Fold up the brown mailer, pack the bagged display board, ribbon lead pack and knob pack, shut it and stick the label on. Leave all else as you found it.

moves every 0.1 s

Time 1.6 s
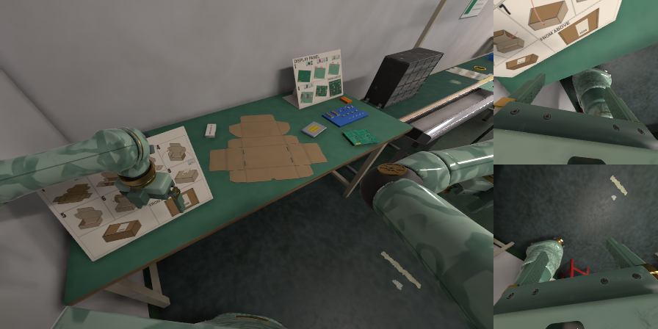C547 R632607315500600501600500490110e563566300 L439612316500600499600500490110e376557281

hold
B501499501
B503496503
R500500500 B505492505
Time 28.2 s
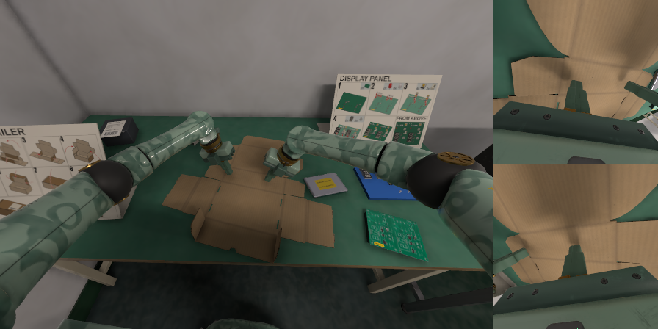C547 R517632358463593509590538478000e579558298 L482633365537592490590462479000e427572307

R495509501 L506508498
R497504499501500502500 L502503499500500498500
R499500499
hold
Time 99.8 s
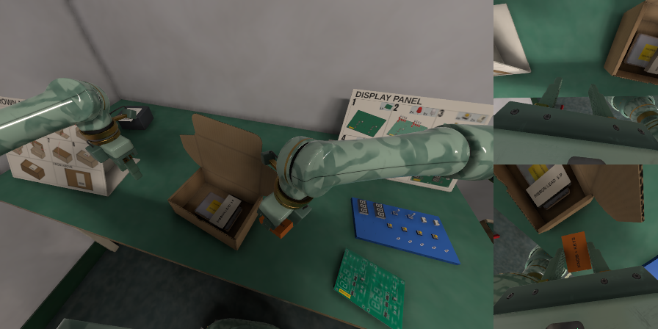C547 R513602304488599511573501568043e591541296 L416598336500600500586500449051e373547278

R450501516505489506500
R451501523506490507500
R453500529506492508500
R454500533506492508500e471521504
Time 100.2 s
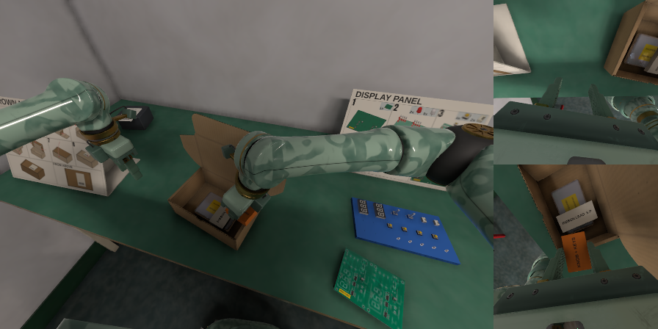C547 R492603312478596515562502578043e576547301 L416598336500600500586500449051e373547278

R455500536507492509500
R455500537507493509500
R455499536507493508500
R459499534507493508500
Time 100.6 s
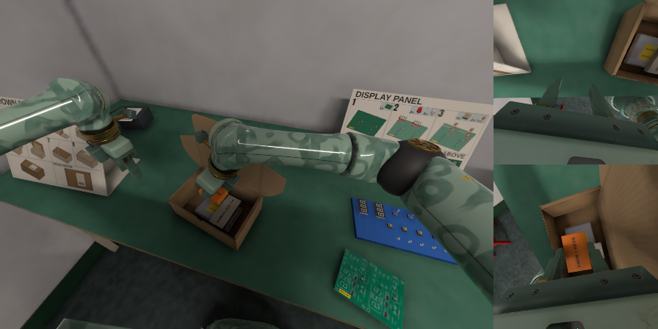C547 R472603327466592519553502585043e562554301 L416598336500600500586500449051e372547278

R474500522505496506500
R491500509
hold
hold
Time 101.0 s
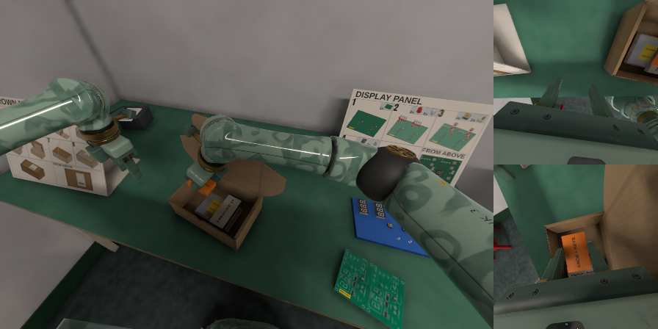C547 R465603332460589522549501587043e557557301 L416598336500600500586500449051e372547278

hold
hold
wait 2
R501499499 L500499499
L499499499
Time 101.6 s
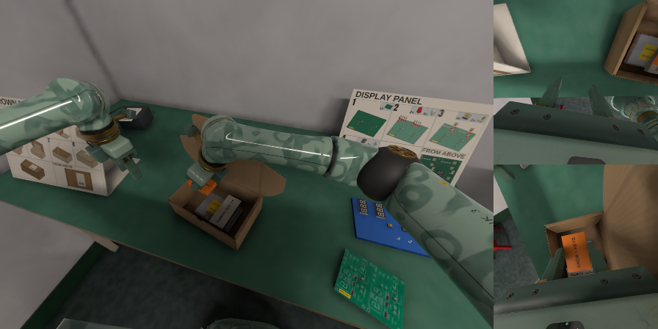C547 R465603332460589522549501587043e557557301 L416598335500600500586500449051e373547278

hold
R501500500
hold
R500502499
R500516499
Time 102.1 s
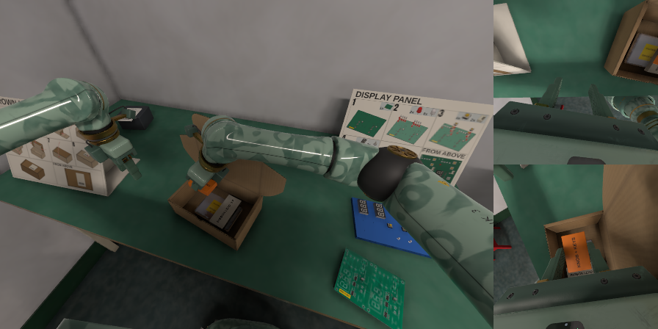C547 R465603332460589522549501587043e557557301 L415598335500600500586500449051e372547278

R500532499
R500540499500499500500
R500540499
R500534499
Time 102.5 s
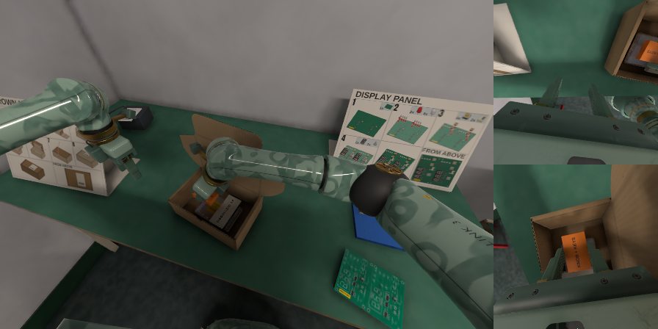C547 R465618332460589521549501587043e556566298 L415598335500600500586500449051e372547278

R501528499
R501521500
R500515500500500500513
R500508500
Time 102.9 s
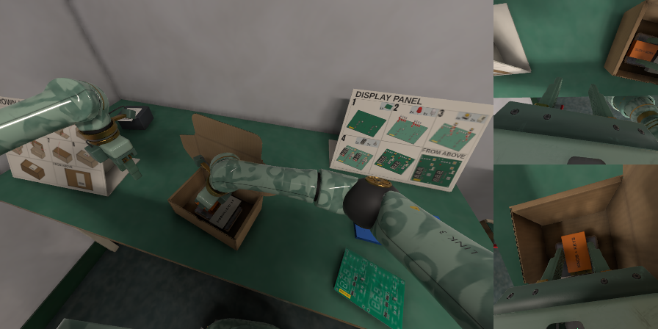C547 R465628332460589521549501587056e555571296 L415598335500600500586500449051e372547278

hold
R501500499
R501496499
R500478499
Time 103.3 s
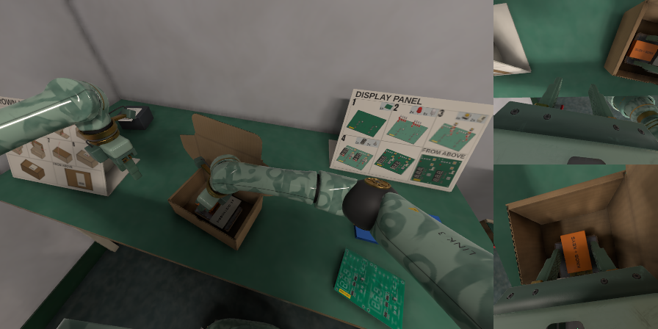C547 R465629332460589521549501587056e555571296 L415598335500600500586500449051e372547278

R500458500
R500449500500501500500
R501449498500501500488
R505453490499504498500
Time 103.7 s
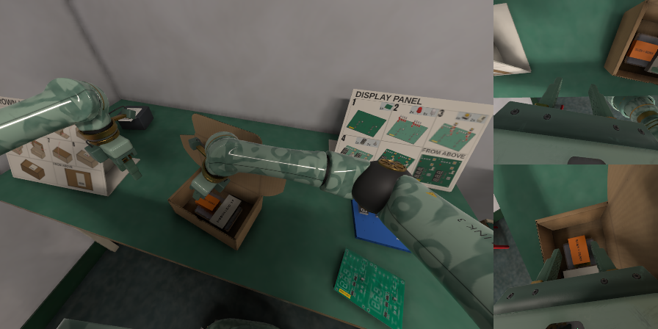C547 R466610332460589522549501587051e557562300 L415598335500600500586500449051e372547278

R511458482497508496479
R519465476496512495500
R528472473495515494493
R538480475494516495500
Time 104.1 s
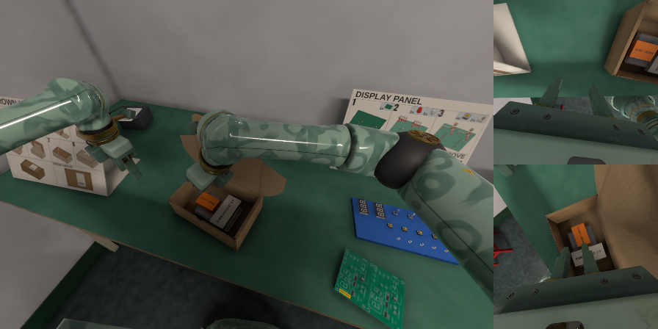C547 R472596324468592523561501580023e562548302 L415598335500600500586500449051e372547278

R545485480494515495494 L504499499500501500497
R549488484494514495500 L522499497501510498500
R550488485494514496494 L542499495502520496500
R551489485494514496500 L551499494503525494500
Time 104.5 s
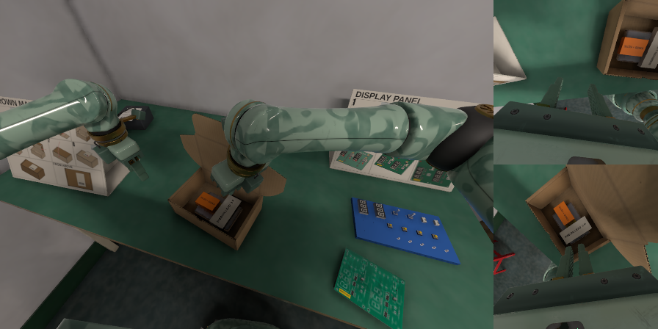C547 R493589316480595522578502562011e577538301 L424598334503600501578498437048e375548281

R552489485494515495497 L553499494503526494497
R551488485493515495500 L552500494503526494500
R551488484493514496494 L548500494503524495500
R551489484494514496500 L531499496502515496500
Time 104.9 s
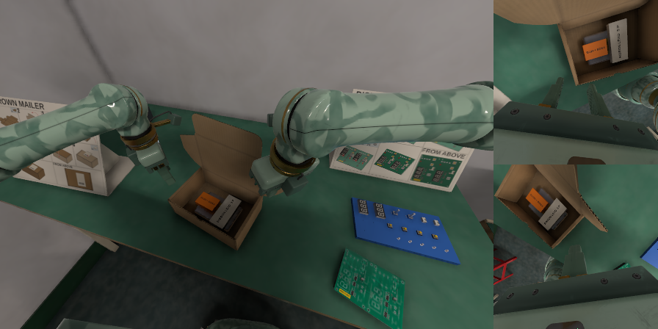C547 R515584310489598517590502544000e593529295 L446598332511599503549497413045e382553289

R547489486495513496500
R529493490496509497500 L500499499500501499500
R511497495 L499500500500500500500
hold
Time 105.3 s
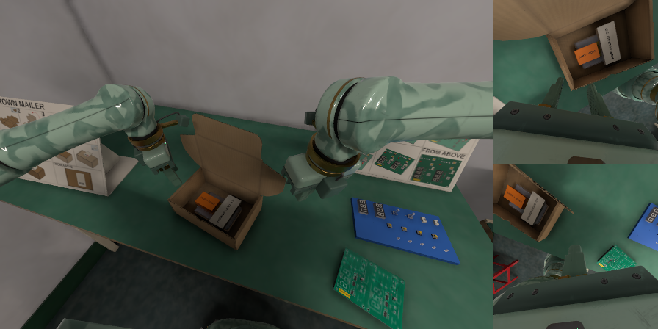C547 R527581306494599514595501532000e602524289 L449598332513599503545496411045e383553290

hold
L500499499
hold
hold
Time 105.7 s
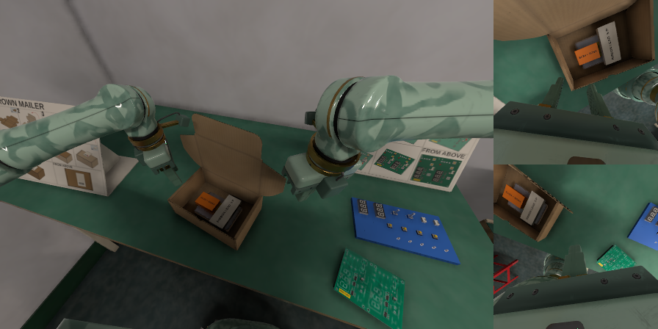C547 R528581306495599513595501532000e602524288 L449598332513599503545496411045e383553290

B499503498
B498509494
B496516490
R498499500500500499500 B495522485
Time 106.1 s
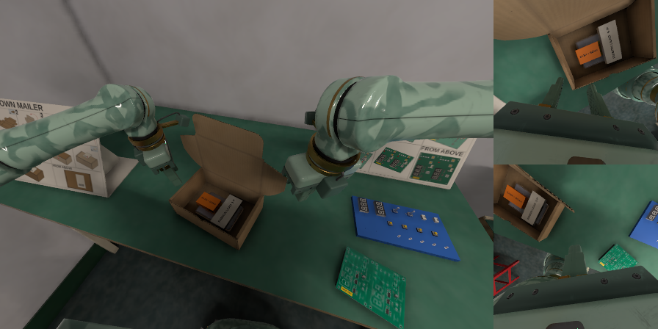C547 R527581306494599513595501532000e601524288 L449598332513599503545496411045e382553290

B493529481
B492534477
R499500499 B491539473
B491544470
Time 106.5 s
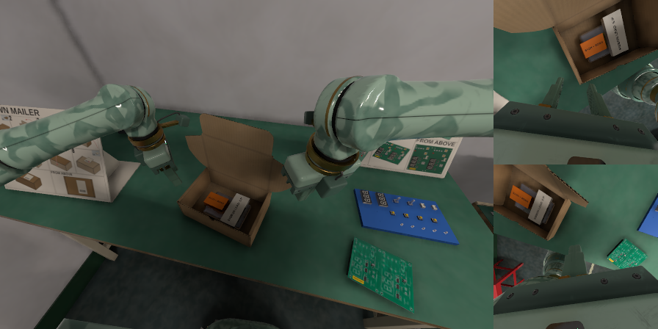C547 R527581306495599513595500532000e602523289 L449598332513599503545496411045e383553290

B490548468
B489550466
B489551465
B489553465
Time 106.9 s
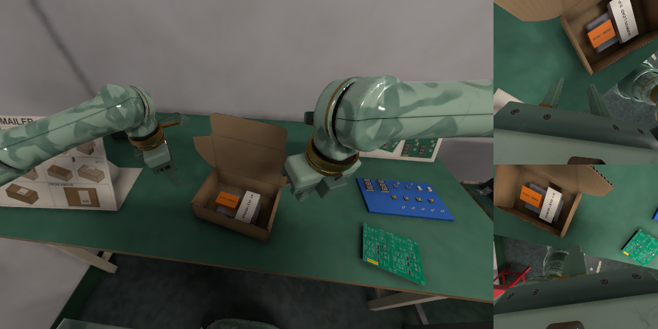C547 R527581306495599513595500532000e602523289 L449598332513599503545496411045e383553290

B488553465
B489552465
B489550466
B490547468
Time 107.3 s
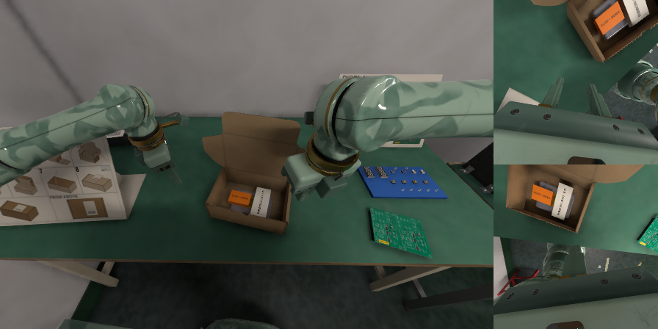C547 R528581306495599513595500532000e602523289 L449598332513599503545496411045e383553290

B491543471
B491539474
B492534477
B493528481
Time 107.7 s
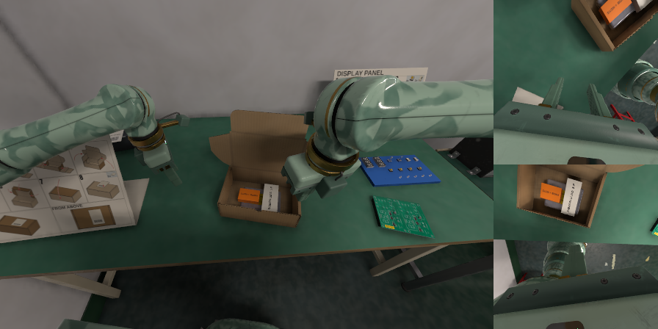C547 R528581306495599513595500532000e602523289 L449598332513599503545496411045e383553290

B495522485
B497516489
B498509494
hold
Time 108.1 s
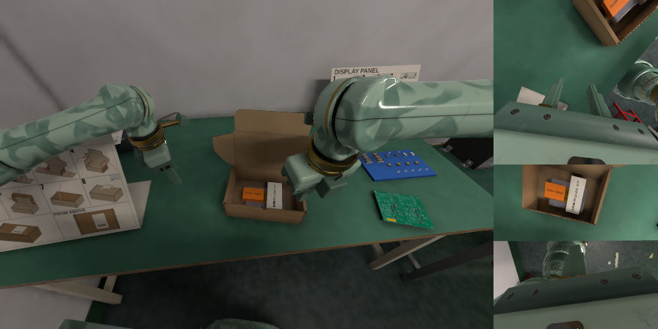C547 R528581306495599513595500532000e602523288 L449598332513599503545496411045e383553290

hold
hold
hold
hold
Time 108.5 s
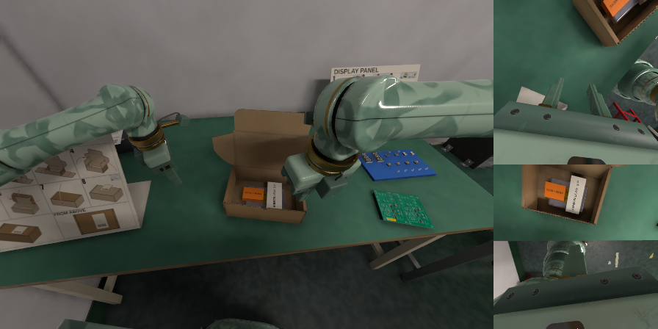C547 R527582306495599513595500532000e602523289 L449598332513599503545496411045e383553290

hold
hold
R499488520500506500500 L509482512501508498500
R498476540500512500500 L518464525502516497500
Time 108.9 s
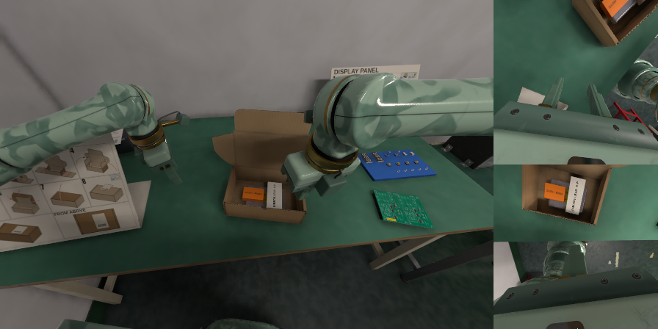C547 R527581307495599513595500531000e601522289 L449597332513599502544496410045e384553292

R498471548500515500500 L522457531502520496500
R498471548500515501500 L523460531502520496500
R498471548501515501500 L525469532502520496500
R498471548501515500500 L528481536503520496500
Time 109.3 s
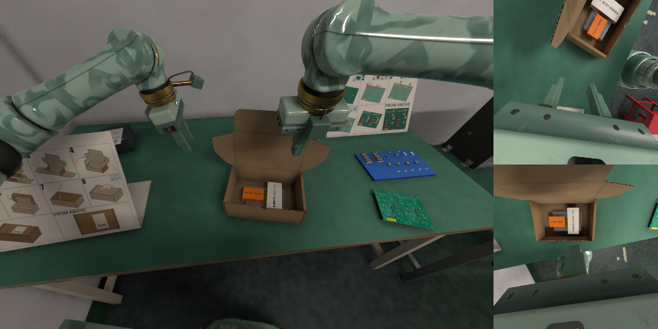C547 R526568330498599513600501507000e593515291 L460579348521598500512497401045e397547303

R498471548501515500500 L531494541503520496500
R497473544501514500500 L530502540503518496500
R499483528501509500500 L520505525502511498500
R500493510
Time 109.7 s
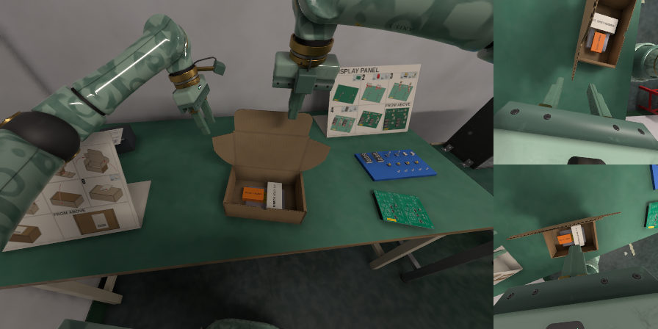C547 R525557347500599513599501489000e581510294 L471578362525597496487499401045e414547311

L501500500
hold
hold
hold
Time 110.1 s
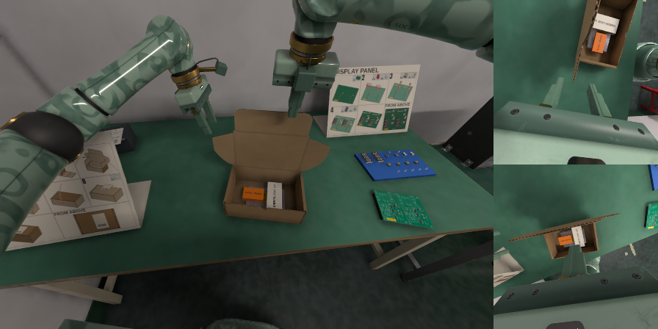C547 R525557347501599514599501488000e582510294 L471578363525597497487500401045e415547311

hold
hold
R499499499
hold
hold
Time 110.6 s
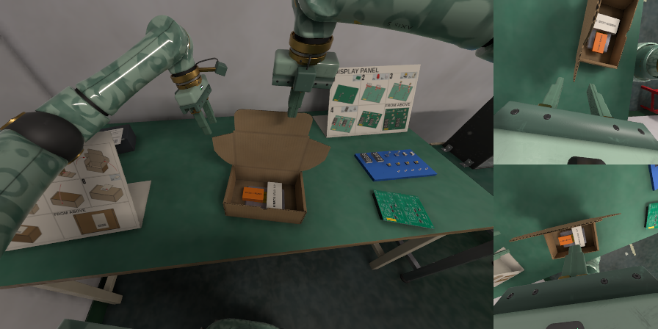C547 R525557347501599514599501488000e581510294 L471578363525597497488500401045e414547311

hold
R501501513
R503502526
R503506525
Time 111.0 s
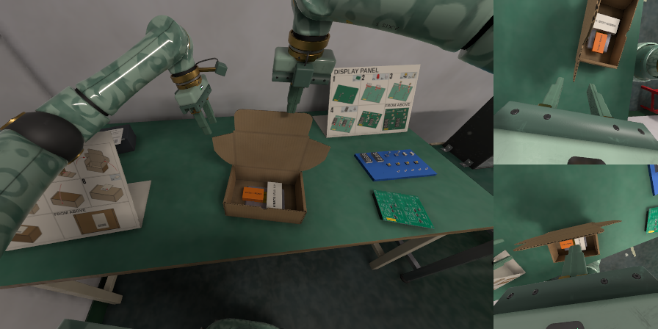C547 R526558354500599514599501488000e578512296 L471578363525597497488500401045e414547311

R502509516500501500500
R501510507 L500499499
R500510502
R500507501
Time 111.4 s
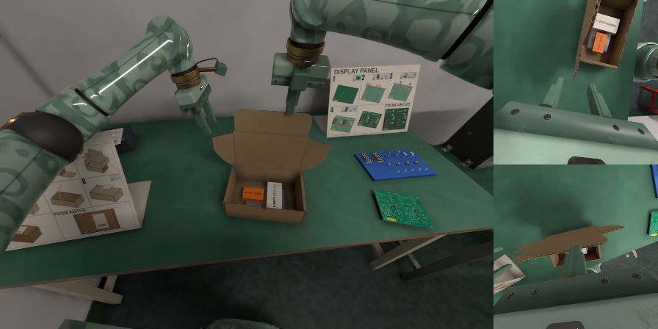C547 R526561357500599514599501488000e576515298 L471578363525597497488500401045e414547311

hold
hold
R499507490
R498509481
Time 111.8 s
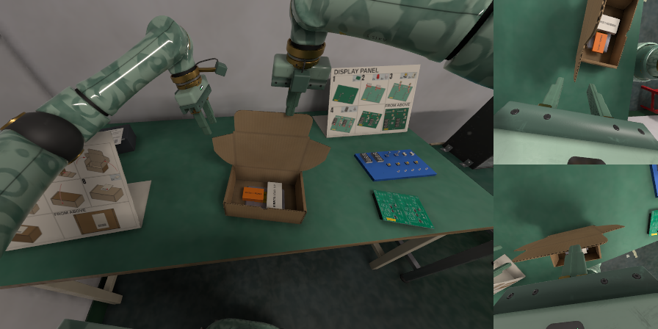C547 R526561356501599515599501488000e577515297 L471578363525597497488500401045e415547311

R498512477
R498515479
R498520481
R498524482e512511500
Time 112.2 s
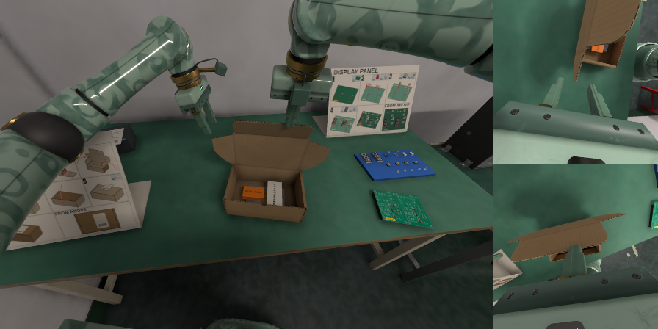C547 R525563347501599516599501487000e583514296 L471578363525597497488501401045e415548312

R498526485
R498524486
R499522487
R499522489
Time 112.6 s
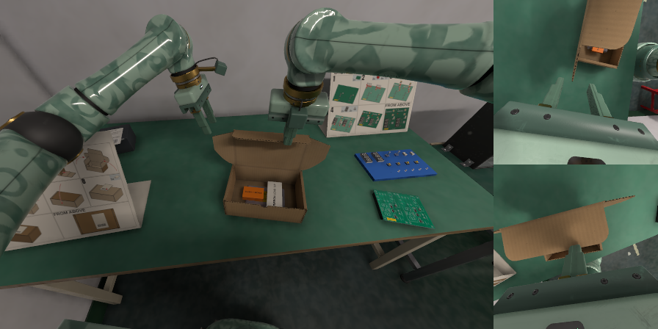C547 R524574340501599514599501488000e586518296 L471578363525597497488500401045e414547312

R499524494
R500525497
R500524499
R500523501
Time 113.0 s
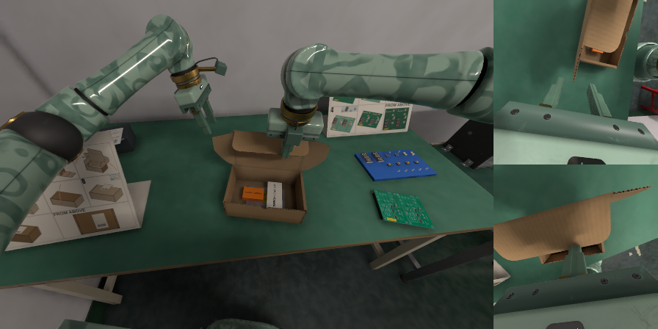C547 R524583339501599514599501488000e587523296 L471578363525597497488500401045e414547311

R501523504
R501520503
R501506489500498500500
R503492474501496500512
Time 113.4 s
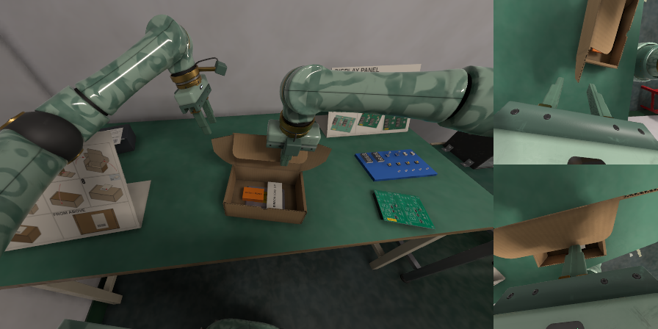C547 R524588336500599514599501490000e588527296 L471578363525597497488500401045e415547311

R514487471502488501500
R527490475501480501525
R537492480501474501500
R541493483502470501511
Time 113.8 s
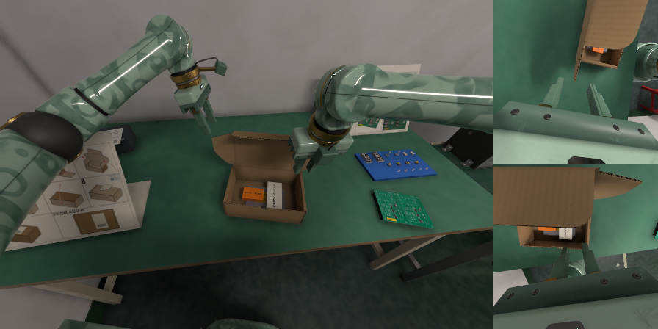C547 R536584327494599516598503520036e602527289 L471578363525597497488500401045e414547311

R541493486502469501500
R538493490502469501507
R533494500502469501500
R528494510502469501500
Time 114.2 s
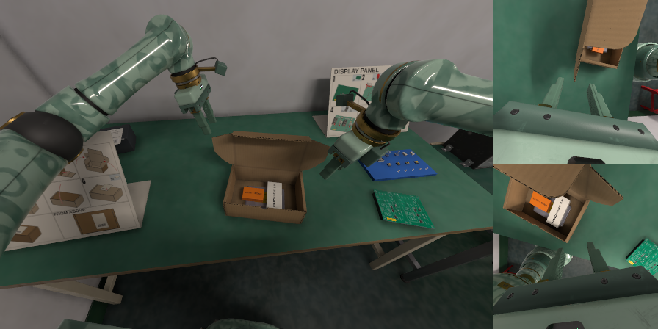C547 R551582325484598514579504562043e618533276 L471578363525597497488500401045e414547311

R522494521501470501500
R517494529502469501500
R512494537502469502500
R510494542503470501503
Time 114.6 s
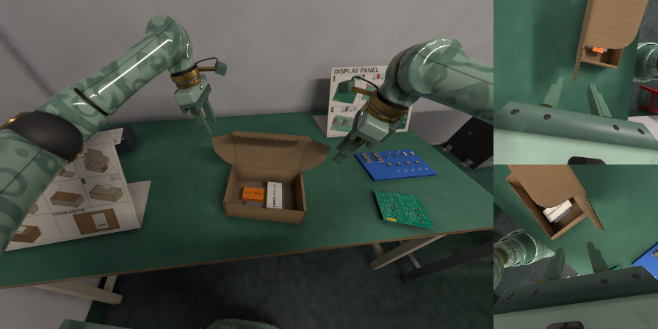C547 R557580336477597508548504587043e617537278 L471578363525597497488500401045e414547311

R508494544503470501500
R507494541503472501500
R504497526502482501500
R501498510
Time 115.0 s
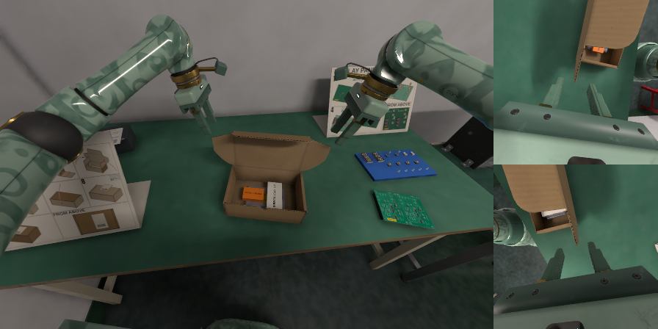C547 R560578352473596501512503599046e606538287 L471578363525597497488500401045e414547311

hold
R500499499501500499500
hold
hold
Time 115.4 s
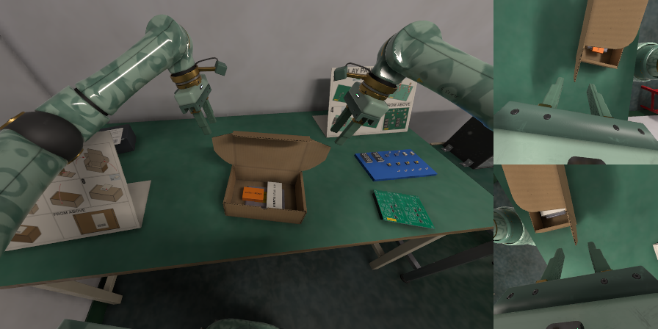C547 R560578352474596501512502599046e606538287 L471578363525597497488500401045e414547311

R496513498500500500495 L503512498500499500495
R492525497 L506524497500498500500
R491529498500500500495 L507528497500498499495
R493523500 L505522498
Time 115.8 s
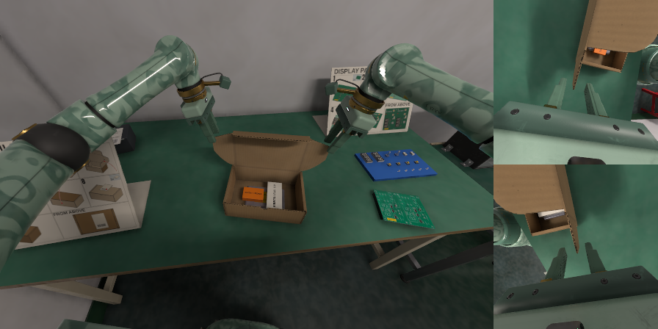C547 R558586352474596501512502599036e606543287 L473586362525597498489500401035e414552310

R496513499501500500495 L503513499500500500495
L501504499500500500500
R500499499500500500495 L500499499500500500495
R500499500500500500500
